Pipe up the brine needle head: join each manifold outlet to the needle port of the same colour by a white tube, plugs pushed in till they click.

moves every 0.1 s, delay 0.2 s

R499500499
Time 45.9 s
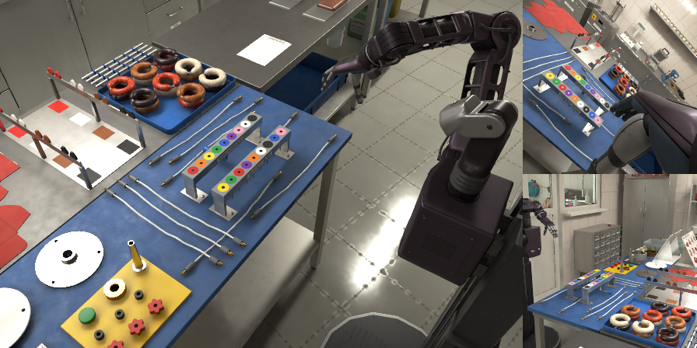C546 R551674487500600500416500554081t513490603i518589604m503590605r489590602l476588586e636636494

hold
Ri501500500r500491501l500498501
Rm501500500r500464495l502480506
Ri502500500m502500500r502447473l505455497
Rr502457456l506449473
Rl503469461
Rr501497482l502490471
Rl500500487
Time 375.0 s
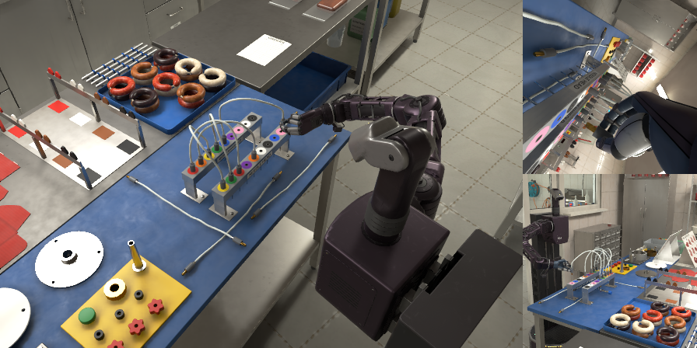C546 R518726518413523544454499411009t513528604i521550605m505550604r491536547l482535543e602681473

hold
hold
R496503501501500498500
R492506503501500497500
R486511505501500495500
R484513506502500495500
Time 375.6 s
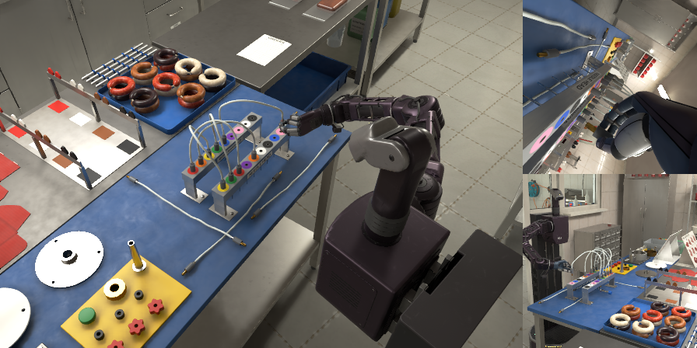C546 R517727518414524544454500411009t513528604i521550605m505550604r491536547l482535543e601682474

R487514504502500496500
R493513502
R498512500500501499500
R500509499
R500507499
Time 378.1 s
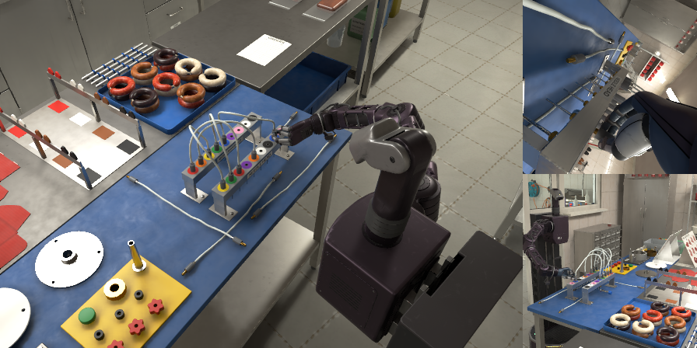C546 R512739520415528545454504411008t510529604i520549605m505550605r491536547l482535543e590689475

Ri494488495m500481490
hold
Rt505518493i499493497m500490495
R497501501t500499500i502499499m501499499
R497500500t500497500i501501500m501502500
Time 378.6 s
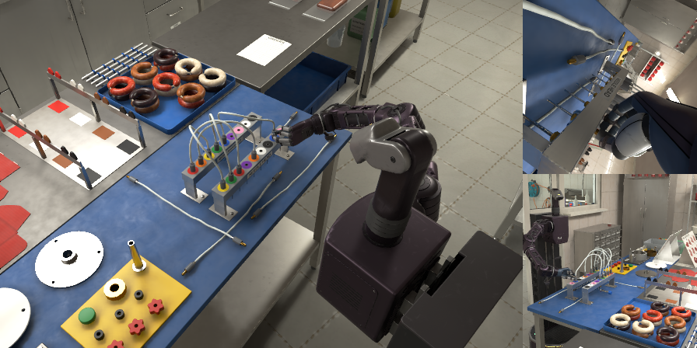C546 R513739520415528545454504411007t510530604i520549605m502550606r491536547l482535543e590689475

R497499500t500495500i501503500m501504500
Rt501494500i501506500m501506500r500500501l500500501
R498498500t502495500i500506500r500497503l501497503
Rt502498501i498506501m501501500r500498505l500499503
Rr500499503l500498505
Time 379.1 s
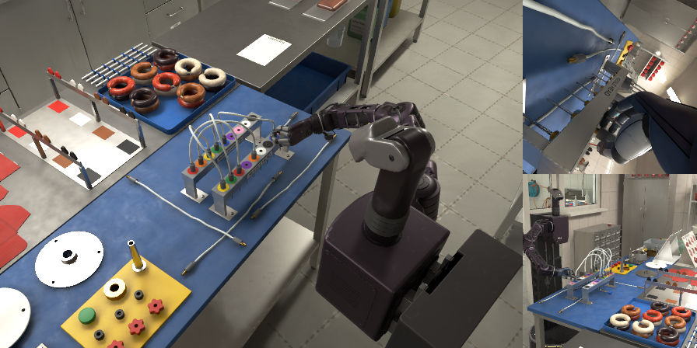C546 R512739521415529545454504411019t511523604i522553604m504556605r492536547l482535543e591689475

R500498498t501501500i498500500r500500502
R500496499500500501500r500501503l501499503
R499490500499500502500i500498500
R498484501499500504500r500500503l501500501
R497481501499500505500l500500501
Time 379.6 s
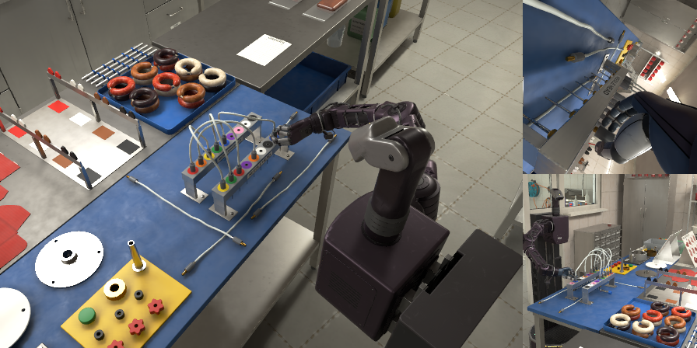C546 R512738521415528545454504411021t512523604i520556605m505556605r492534553l482533549e591688475

R496485500
R497490500
hold
R499498499
hold
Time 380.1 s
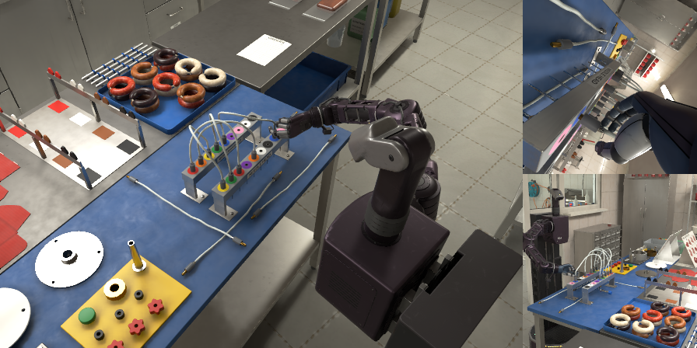C546 R511732522414525545454501411020t512523604i520556605m505556605r492534555l482533550e591687476

Rt500504500i500495500m500495500
hold
Rt500504500i500494500m500494500
Rt500504500i500494500m500494500
Ri500494500m500494500
Rt500504500i500494499m500494499
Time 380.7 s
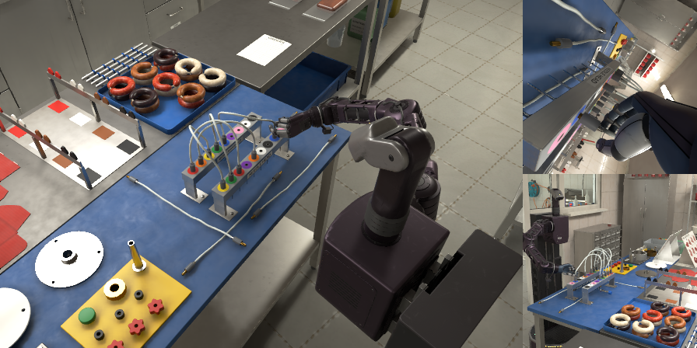C546 R510732522414525545454501411011t513527604i520550606m505550606r492534555l482533550e591687476

Rt500504500i499493499m500494499
Rt500504500m500495500
Rt500504500i499500500m500496500
Rt500505500m500496500
Rt500506500
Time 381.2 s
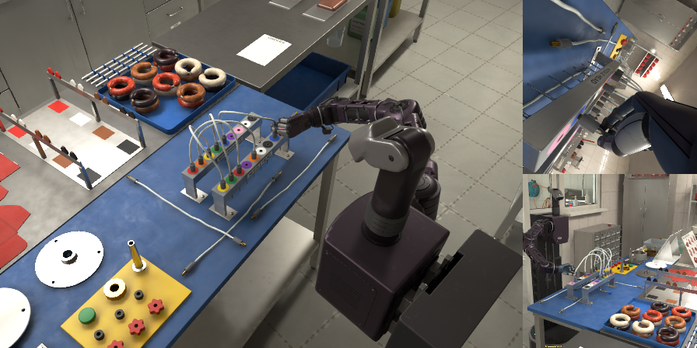C546 R510732522414525545454501411000t513531605i520544606m505541605r492534555l482533550e591687476

Rt500507499
Rt500507499i500497499m500498499
Rt501511496i499493498m500494497
Rt502517494i498490497m499491495r500500498l501500498
R499500498
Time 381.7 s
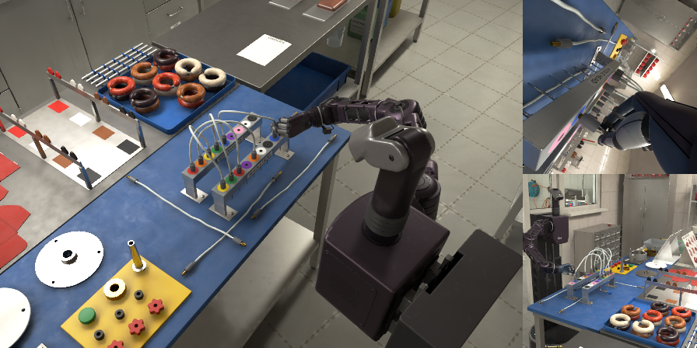C546 R511732522414524545454501411000t512533606i520546606m505541607r492534555l482533550e591687476

Rt501512496i498493498m498494497r500500497
Rl501500498
Rr500500498
Rr500500498l500500498
Rr500500498l500500498
R499500499r500500498
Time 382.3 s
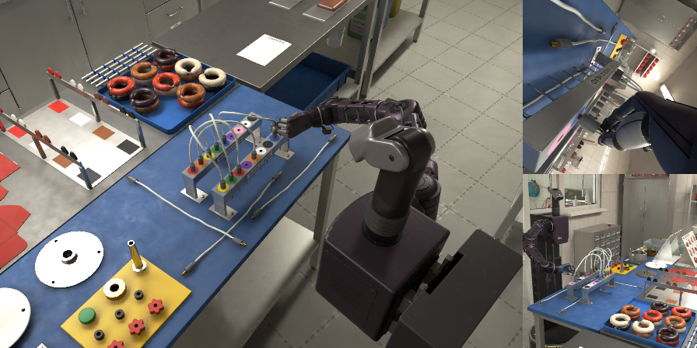C546 R510732522414525545454501411000t512533606i520545606m505540606r492534551l483533546e591687476

R499502499r500501498l500501498
R499505499
R500508499t501514495i499493497
R500511500500500500500t502515495i499492497m500493497r500501499l500501499
R500514501t502517494i498491497m499492496
R500516501t503519493i498491497r499501499
R500518501t503520492i497490496m497491495l500501499
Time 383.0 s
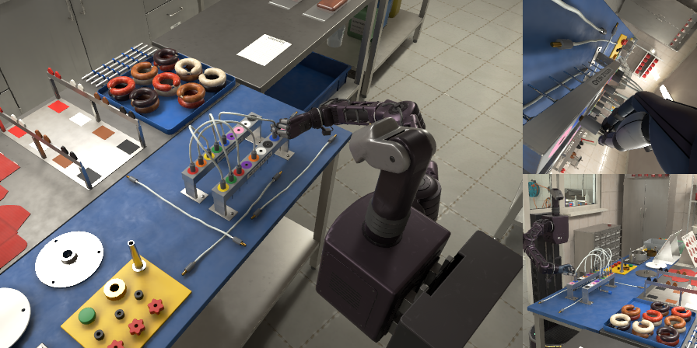C546 R510733521414523545454500411000t511534605i520544606m505539606r492535548l482534544e590688476

R501516502t504523491i497489495m497490494r500501499
Rm497490494
R502515503
hold
Rt505522491
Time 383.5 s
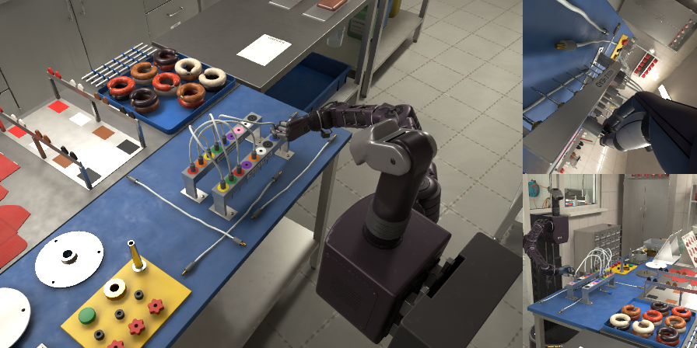C546 R510735521413522545454500411000t510534605i519543606m506540606r492536547l482535543e588690475

hold
R502513502t505519493i499491497m498492495l500500501
R502511502t504505497i501501499m499502497r500499503l500500502
R502508501t504490500i502512500m500515499r500498507l501498506
R502503500t504485500i501516500m500519500r500499505l500498504
R502498499t504484500i501515499m500515500l500499502e504492501
R500488497r500500502l500500501
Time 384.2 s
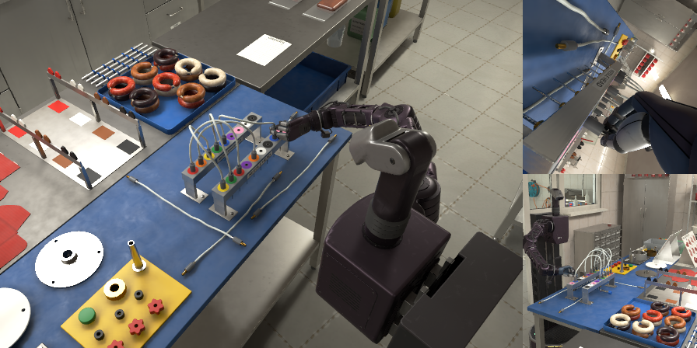C546 R510735521413523545454500411001t510533604i519547606m505545605r492535550l482534545e588690475

R499488495t500496500i500502500
R499492496t499500500i500499500l500500501
R500495498r500500501l500500501
Ri500499500r500499501l500500501
R502498498t500501500
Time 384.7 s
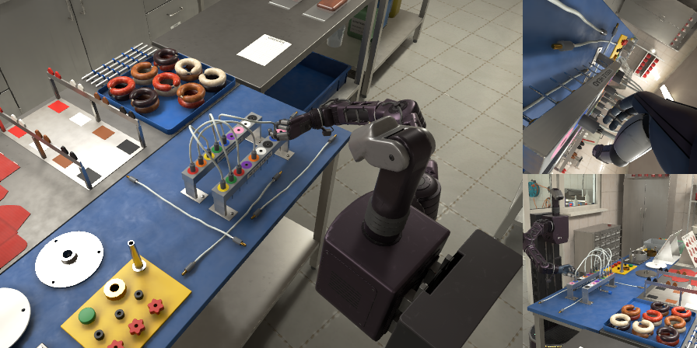C546 R511733521414524545454500411030t513518605i520561605m505560605r492534554l482533548e591687476

R505496496l501500501
R510493492
R516489489
R522485484499500498500
R528481478498500497500
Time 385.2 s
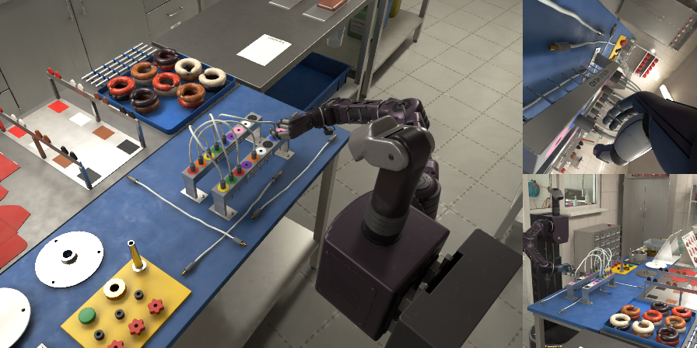C546 R512731520414524545454500411028t513519605i520560605m505560605r492534555l482533550e594685475

R533477470497501495500
R538473464497501493500
R537474458496501490500
R531478455494500487500
R517488454492497484500
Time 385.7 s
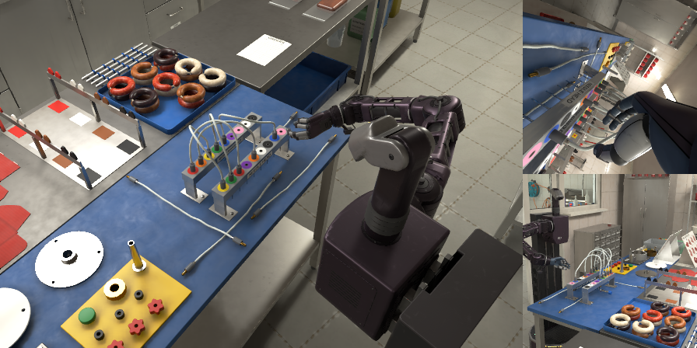C546 R526722509416531545453501412028t513519605i520560605m505560605r492534555l483533550e615678468

R501499455492495481500
R482511455491492477500
R467521455491490473500
R457527455490490471500
R454530456491492471500e437481536
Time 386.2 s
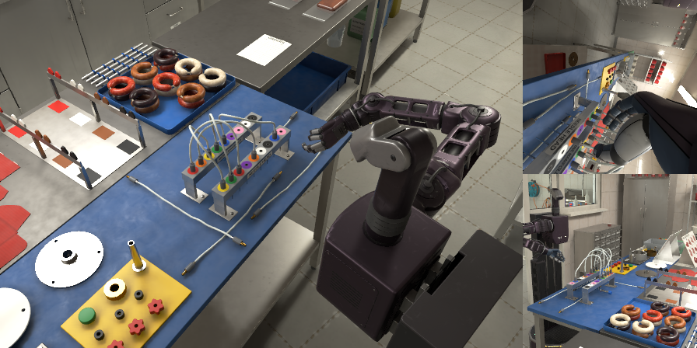C546 R533719488427557537457503410028t513519605i520560605m505560605r492534555l483533550e627677459

R453530458491496472500e424478534
R451528459491501472500e413477528
R448529460489507472500e407482518
R445529461487512472500
R444530463485515472500
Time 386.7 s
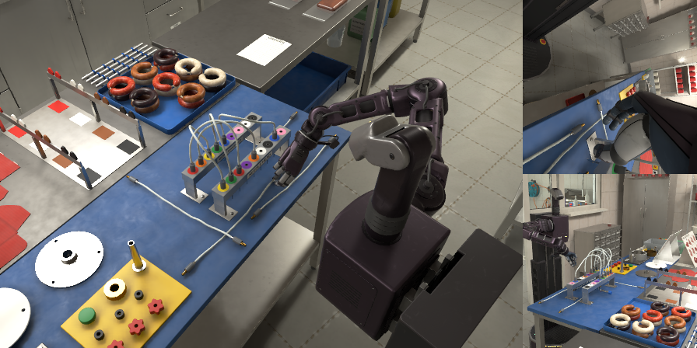C546 R513734467459589519469506405028t513519605i520560605m505560605r492534555l483533550e596668475

R444528464484516473500
R449527467485515476500
R454524470486513480500
R465519477488510486500
R476512484491507491500
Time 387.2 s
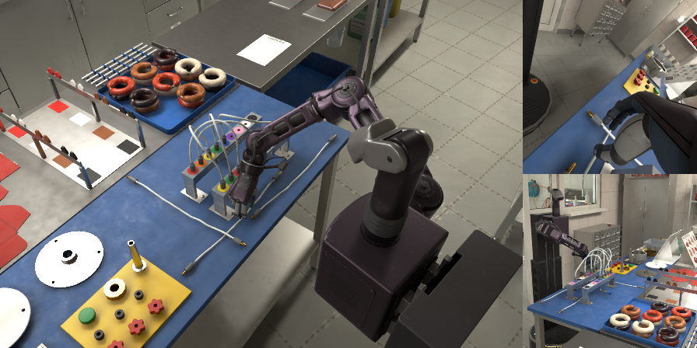C546 R488748450505600500451503413028t513519605i520560605m505560605r492534555l483533550e552670473

R487506491495504495500
hold
R499500498
hold
hold
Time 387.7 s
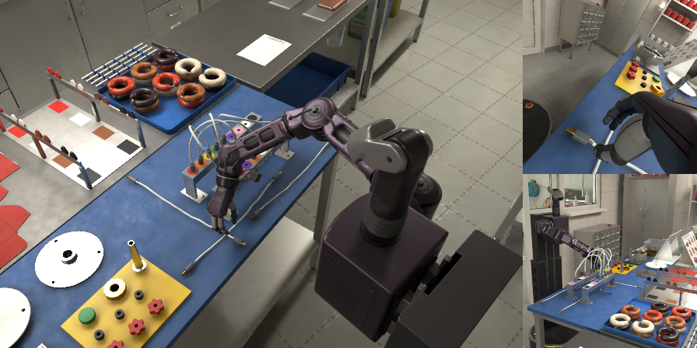C546 R478754442520597486442500419028t513519605i520560605m505560605r492534555l483533550e538679467

hold
hold
R501500499
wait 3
R503504496
R507509493500499500500
R511515490500497500500
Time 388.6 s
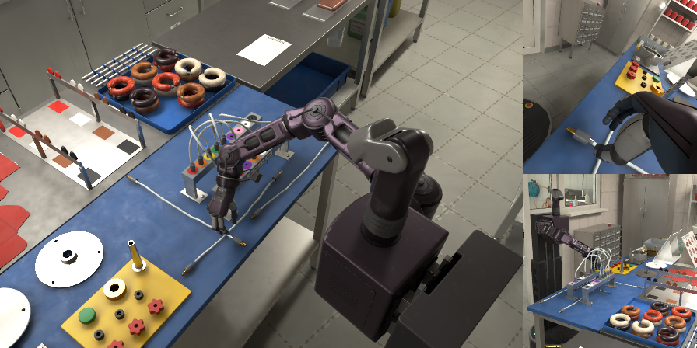C546 R478754443520597486442500419028t513519605i520560605m505560605r492534555l483533550e538679467

R512519489500497500500
R510520491501497500500
R506519494
R502514497
R500510498
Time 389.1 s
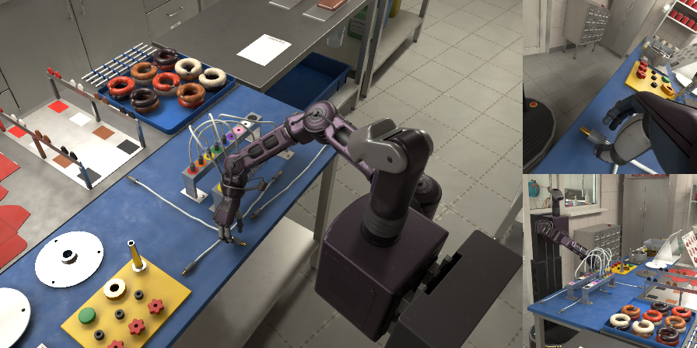C546 R483761439520597487445500417028t513519605i520560605m505560605r492534555l483533550e539683468

R499505499
hold
hold
Rt500505500i500495500m500497501
hold
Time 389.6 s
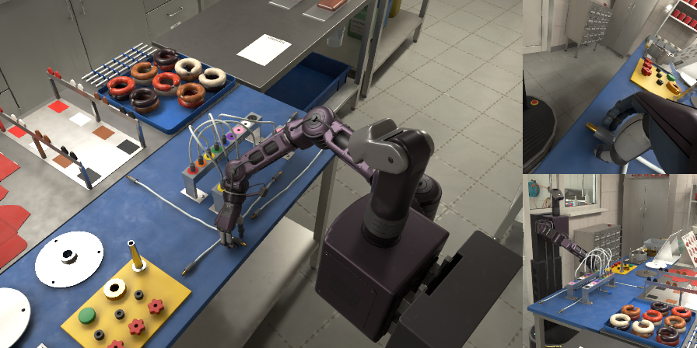C546 R483765438520597487445500416028t513519605i520560605m505559604r492534555l483533550e539686467

Rt500505500i500495500
Rt500505500i500495500m500497501
Rt500505500i500495500m500496501
Rt500505500i500495500
Rt500500499i500499500m499496501
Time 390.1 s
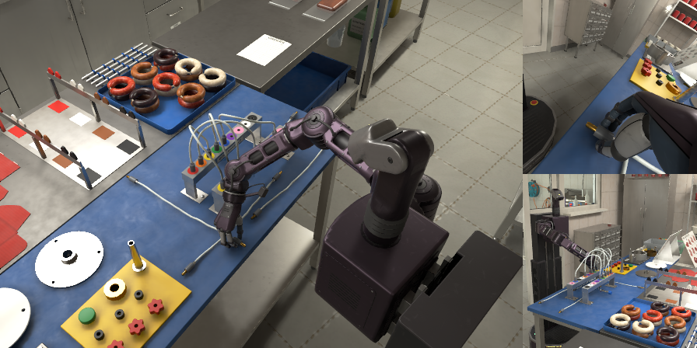C546 R483765438520597487445500416017t513526605i520553605m506556605r492534555l483533550e539686467

Rt500499499m499496500
Rm499496500
Rm500496500
hold
Rt500504499i500497499m500500501
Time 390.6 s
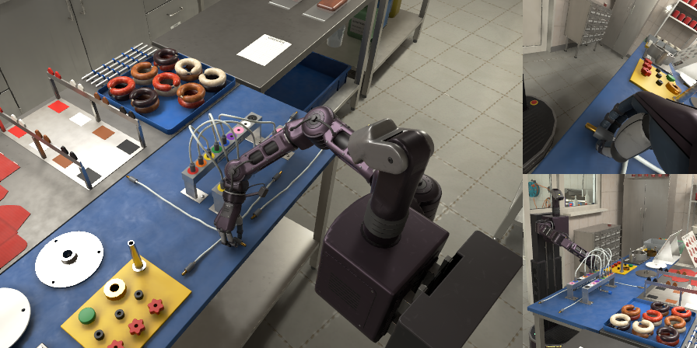C546 R483765438520597487445500416015t512525604i520552606m505552604r492534555l483533550e539686467

Rt501514496i499492498m499497499r500501498l500500499
Rt502523492i498488496m499492497r500500497l500500498
Rt503524490i498488495m499490495
Rt503523491i498487495r500500498l500500498
Rm500489496r500500498l500500498
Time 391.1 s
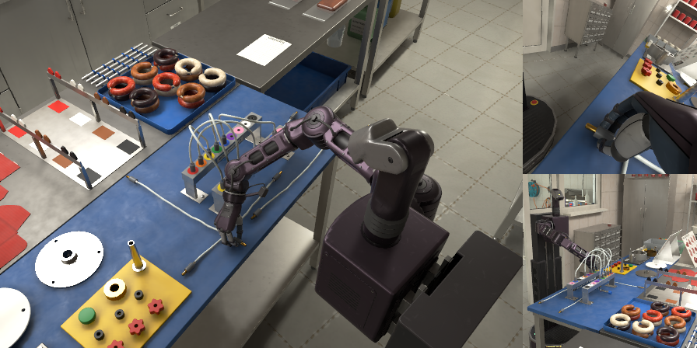C546 R483765438520597487445500416011t512527604i520550605m505551604r492534553l482533548e539686467

Rr500500498
Rr500500498l500500498
hold
R501501499m499490496r500500498l500501498
R501498499
R501493499
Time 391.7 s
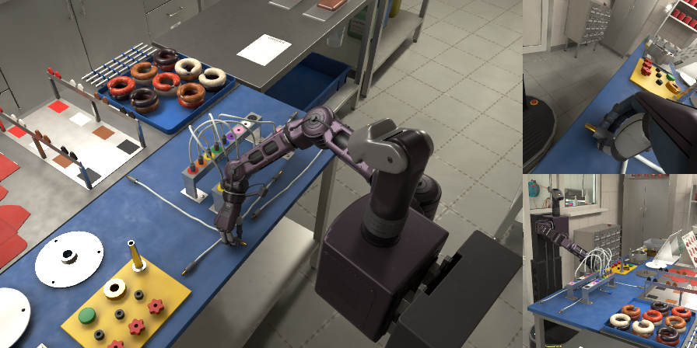C546 R483765439520597487445500416010t512527604i521549605m506550604r492534550l482533545e539686467

R501486499r499501499l500501499
R499478498t503517494i498492497m499493497
R497470497502500502500r500501499l500501499
R493461496504500505500r500501499
R490453494507501508500
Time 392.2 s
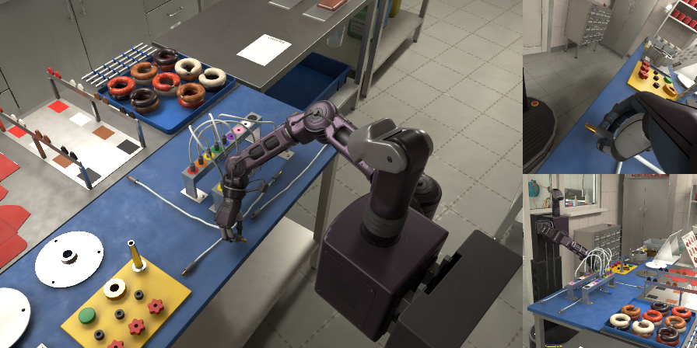C546 R483760439520597487445500416011t513527604i521550605m506550605r491534548l482535543e539682468

R485447492510501511500
R479441489514501515500
R475439488517500518500
R475442487517500518500
R477449488515500517500
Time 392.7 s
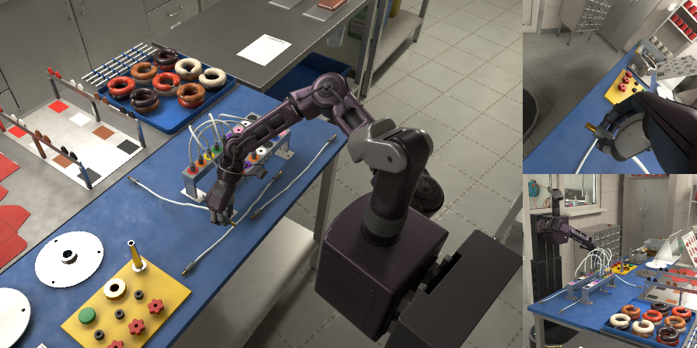C546 R475736436502600503444504417011t513527604i520550605m506550605r492535547l482536543e542662468

R481457490513500514500
R486469493510499511500
R491480495507499507500
R494489497
R498495498501500501500
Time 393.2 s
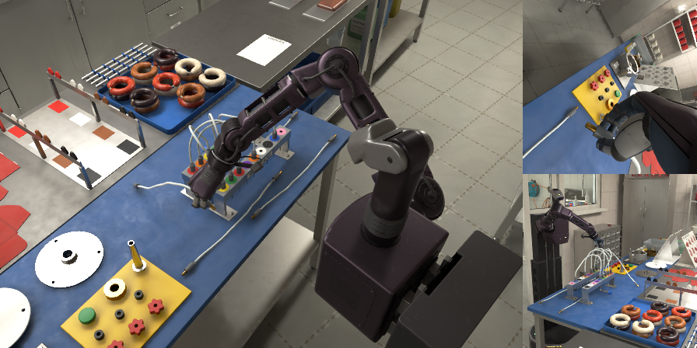C546 R465715433479595525443509418011t513527604i520550605m506550605r492535547l482536543e541638458

hold
hold
hold
hold
R500500498501500501500
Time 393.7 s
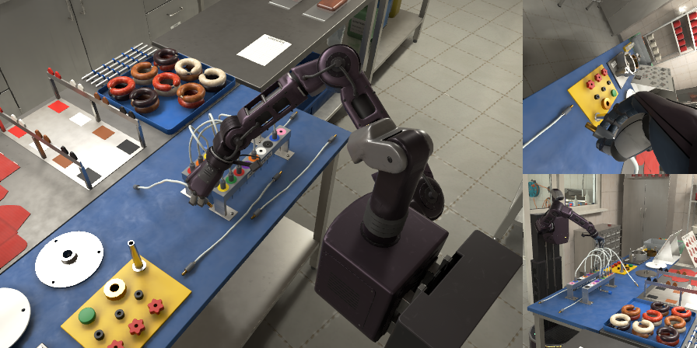C546 R465713433477594526443509418011t513527604i520550605m506550605r492535547l482536543e541636456

B500499501
B500495505
R500500499 B499488511
B499480518
B499472525
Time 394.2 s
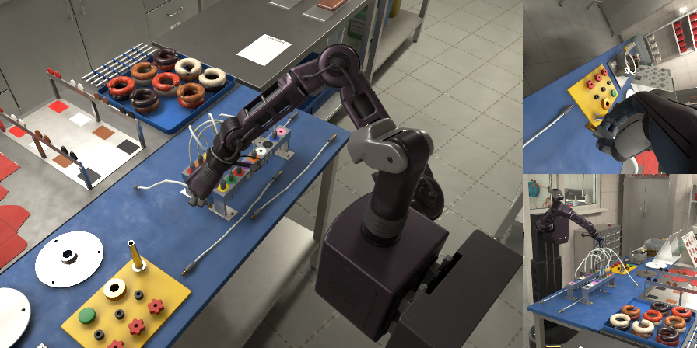C546 R464713432476593527443509418011t513527604i520550605m506550605r492535547l482536543e541635456

B499465531
Rt502516495m499492496r500501499 B499460536
B499454541
B499449547
B499444551
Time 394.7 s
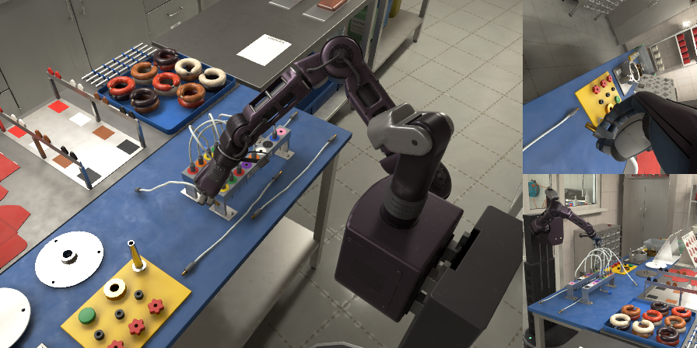C546 R470713433473593524452509413011t513527604i520550605m505550605r492536547l482536543e543635464

B500440555
B500436558
B500434560
B500431563
B500431563
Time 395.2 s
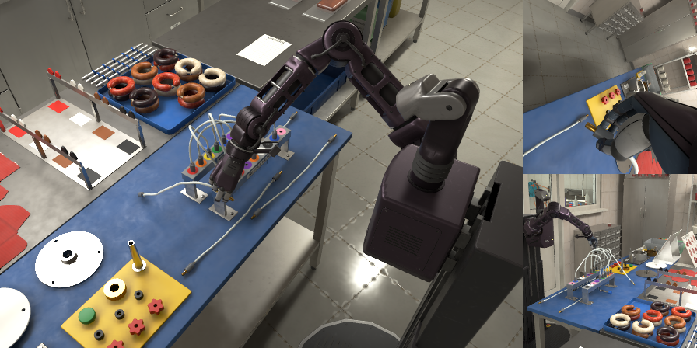C546 R478713437469593519470509405011t513527604i520550605m505550605r492536547l482536543e544635480

B500429564
B500430563
B500431563
B500434560
B500436558
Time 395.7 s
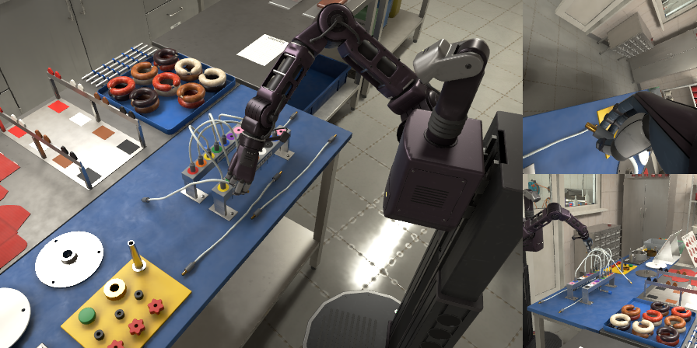C546 R487713443466593511492509401011t513527604i520550605m505550605r492536547l482536543e542635500

B500438556
B499442553
B499448547
B499453542
B499458538
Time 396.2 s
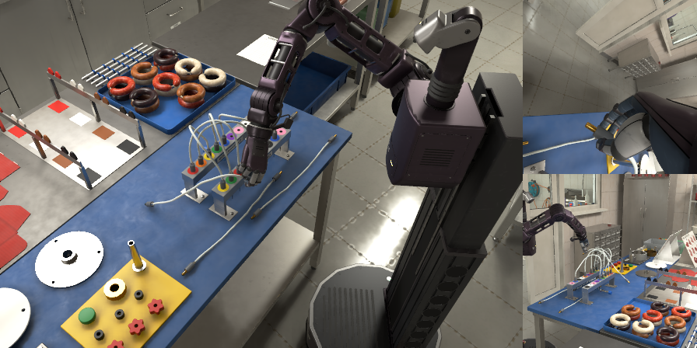C546 R493713450464593504512509401011t513527604i520550605m505550605r492536547l482536543e535635517

B499465533
B499471527
B499477520
B499485513
B500492508
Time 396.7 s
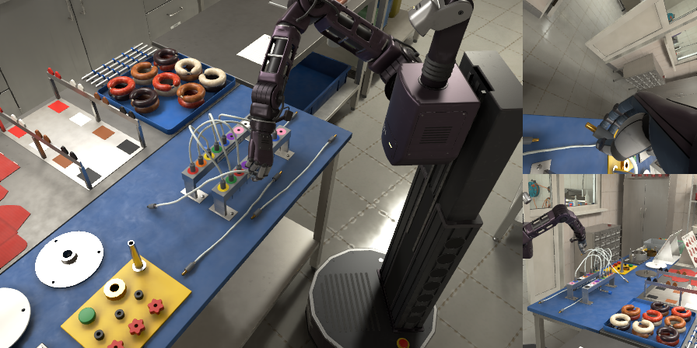C546 R496713454464593500524509403011t513527604i520550605m505550605r492536547l482536543e530635526

hold
hold
hold
hold
hold
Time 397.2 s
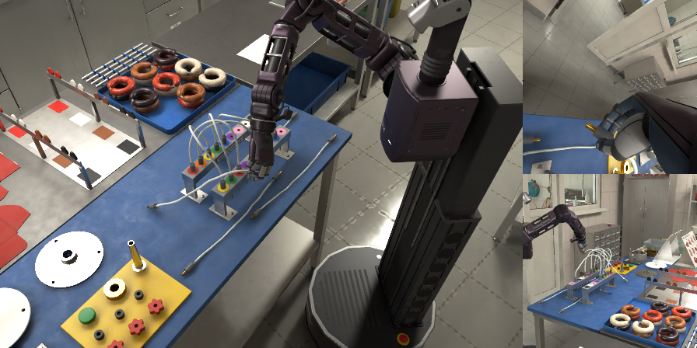C546 R497713454464593499526509404011t513527604i520550605m505550605r492536547l482536543e528635528

hold
hold
R498497500500501500500
R493493502499502499500
R485486505498504498500
R477480508497505496500
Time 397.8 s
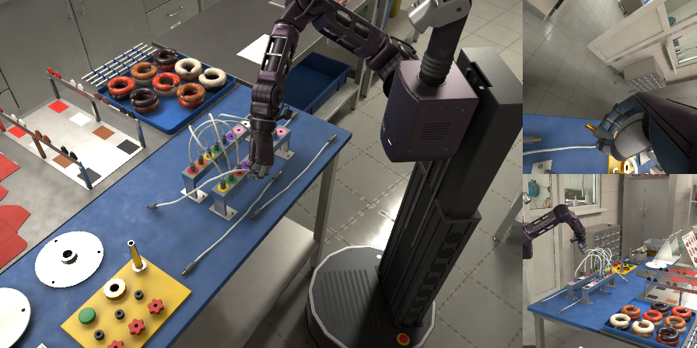C546 R497713455464593499526509404011t513527604i520550605m505550605r492536547l482536543e528635529

R467472512496508495500
R460467516496509495500
R454463520495509497500
R451462524495508500500
R450464529496506506500t502518493i498491497m500492496
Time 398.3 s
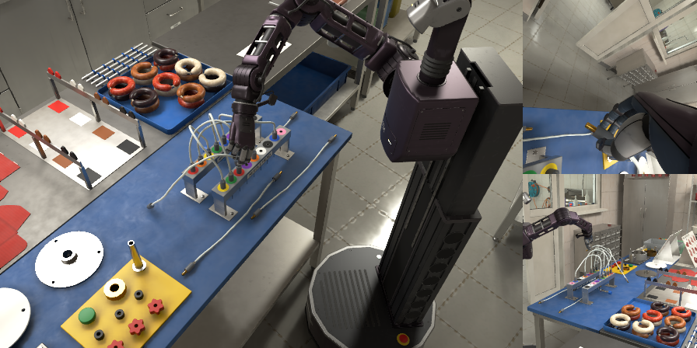C546 R484702460470595498516503401011t513527604i520550605m505550605r492536547l482536543e527639535

R451468533497503511500t503521492i498490496m500490495
R452473537498499518500t502518494i498491497m499492496
R453477541498497522500t502516494m499492496
R458485540499496524500
R465495535500496522500t502518494
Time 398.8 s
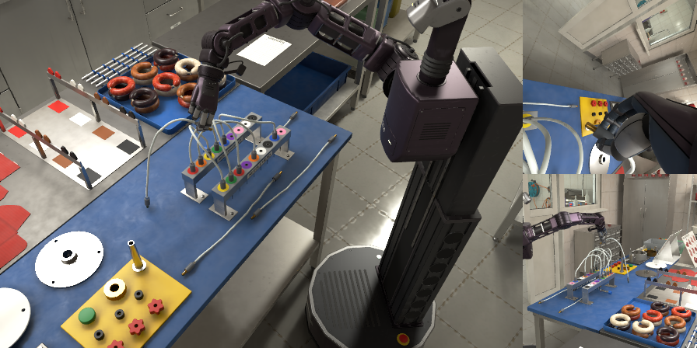C546 R460686474460591494509497400011t513527604i520550605m506550605r492536547l482536543e526644540

R474505525500496518500t503520492i498490496m499490495
R481513518500497514500t503523491i498488496m499489494
R489521511499498510500t503520492i498490496m499490495
R495525505499499506500t502516494i499492497m500492496
R499525501500500503500
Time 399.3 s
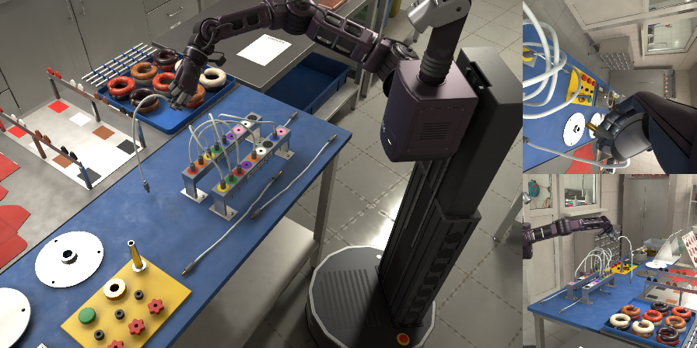C546 R443685490434574489516500401011t513527604i520550605m505550604r492536547l482536543e525653547

R501521498500500502500
R502515498
R502510499
hold
hold
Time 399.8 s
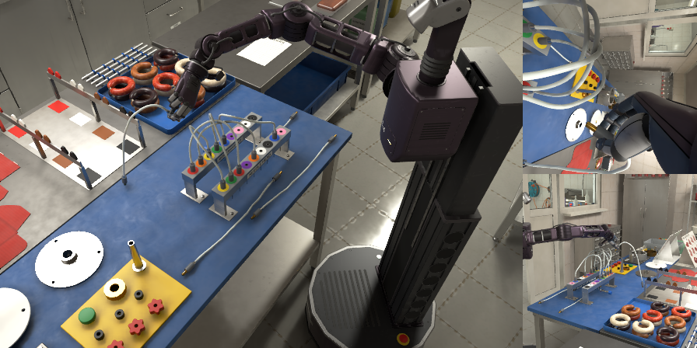C546 R441695491430570488517500401011t513527604i520550605m506550604r492536547l482536543e524660550

hold
hold
hold
hold
R502499498
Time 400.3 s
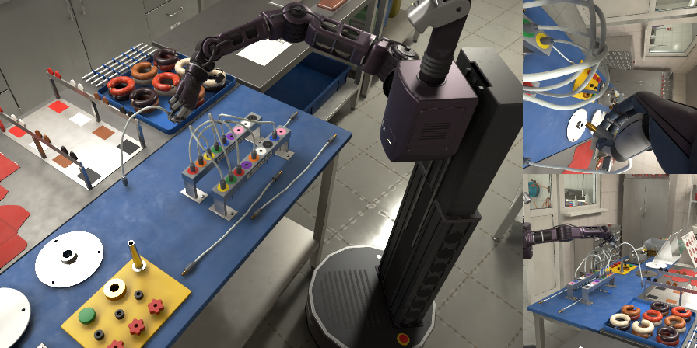C546 R441696491429570488517500401011t513527604i520550605m506550604r492536547l482536543e524660550

hold
hold
hold
R501498499
R500496498
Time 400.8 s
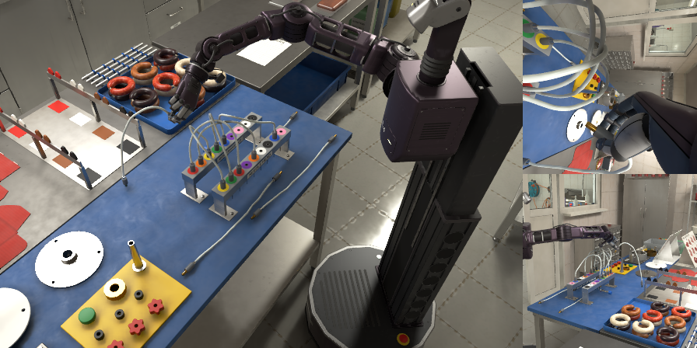C546 R441696491429570488517500401011t513527604i520550605m506550604r492536547l482536543e524660550

R499493496
R499490493
R497489491
R496488488
R495490486
